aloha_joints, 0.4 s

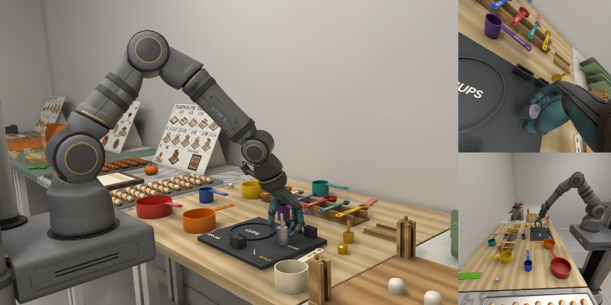R joints 7 35 -23 109 39 21 -37, 460 -184 45, -26 9 -96, 90 -35 -27, 33, tips 13 16 105, 17 62 105, 4 61 105. Torso joints 593. Base. Camera -263 -960 444, 59 79 -19, 79 -61 -6
[0.118, 0.609, -0.402, 1.896, 0.683, 0.370, -0.648, 0.40, 0.013, 0.016, 0.105, 0.017, 0.062, 0.105, 0.004, 0.061, 0.105, 0.593, 0.000, 0.000, 0.000]

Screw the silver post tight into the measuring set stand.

[0.525, 0.678, -0.036, 1.701, 0.598, 0.705, -1.628, 0.40, 0.013, 0.016, 0.104, 0.017, 0.062, 0.105, 0.004, 0.062, 0.105, 0.593, 0.000, 0.000, 0.000]
